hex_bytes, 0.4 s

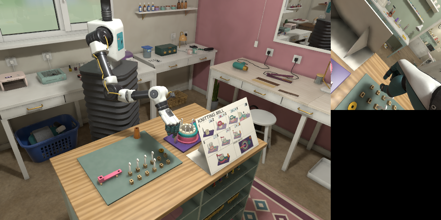R 47 699 947, -5 99 -10, 73 -3 -69, 5, tips 15 32 125, 15 62 126, 6 44 74, -10 40 66, -21 39 60. Base. Camera 1672, 1 51 86, 100 -2 0

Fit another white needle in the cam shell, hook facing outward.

6347EA88F7567102F0F2D800800800800800800800800800800800800800800800800800800
